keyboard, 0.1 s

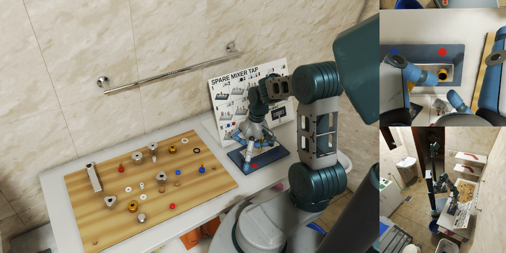R 254 842 814, 0 100 0, -96 0 27, 28, tips 0 -23 127, 124 0 138, 0 23 127, -124 0 138. Base. Camera 916, 1 67 74, 100 -2 0

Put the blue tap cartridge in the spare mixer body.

> thumb 0 -1 2 middle 0 0 2
